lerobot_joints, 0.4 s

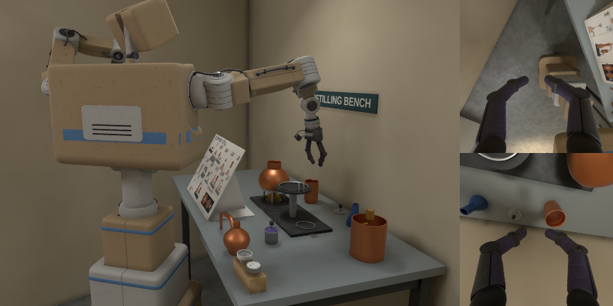R joints 115 57 -132 73 -68 8 66, 431 -566 195, 12 -14 -98, 78 63 0, 30, tips 0 -25 145, 0 22 146. L joints 137 29 -126 97 -75 37 -119, 405 278 352, 0 0 -100, 0 -100 0, 26, tips 0 22 146, 0 -21 147. Torso joints 497. Base. Camera -1004 -580 525, 95 25 -21, 25 -97 -1
{"right_j1.pos": 114.7, "right_j2.pos": 57.3, "right_j3.pos": -131.6, "right_j4.pos": 73.0, "right_j5.pos": -68.0, "right_j6.pos": 8.4, "right_j7.pos": 66.4, "right_grip.pos": 24, "right_thumb_x.pos": 0.0, "right_thumb_y.pos": -24.6, "right_thumb_z.pos": 145.2, "right_index_x.pos": 0.0, "right_index_y.pos": 22.2, "right_index_z.pos": 145.7, "left_j1.pos": 136.9, "left_j2.pos": 28.8, "left_j3.pos": -125.6, "left_j4.pos": 97.4, "left_j5.pos": -74.6, "left_j6.pos": 36.9, "left_j7.pos": -118.6, "left_grip.pos": 21, "left_thumb_x.pos": 0.0, "left_thumb_y.pos": 21.9, "left_thumb_z.pos": 145.8, "left_index_x.pos": 0.0, "left_index_y.pos": -21.0, "left_index_z.pos": 146.7, "t1.pos": 496.6, "forward.pos": 0.0, "left.pos": 0.0, "turn_left.pos": 0.0}

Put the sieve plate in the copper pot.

{"right_j1.pos": 98.4, "right_j2.pos": 66.6, "right_j3.pos": -121.5, "right_j4.pos": 68.3, "right_j5.pos": -57.2, "right_j6.pos": -2.8, "right_j7.pos": 55.4, "right_grip.pos": 29, "right_thumb_x.pos": 0.0, "right_thumb_y.pos": -27.0, "right_thumb_z.pos": 145.9, "right_index_x.pos": 0.0, "right_index_y.pos": 26.1, "right_index_z.pos": 146.7, "left_j1.pos": 137.0, "left_j2.pos": 28.7, "left_j3.pos": -125.7, "left_j4.pos": 97.2, "left_j5.pos": -74.7, "left_j6.pos": 37.1, "left_j7.pos": -118.8, "left_grip.pos": 21, "left_thumb_x.pos": 0.0, "left_thumb_y.pos": 22.0, "left_thumb_z.pos": 145.8, "left_index_x.pos": 0.0, "left_index_y.pos": -20.3, "left_index_z.pos": 146.7, "t1.pos": 495.6, "forward.pos": 0.0, "left.pos": 0.1, "turn_left.pos": 0.0}
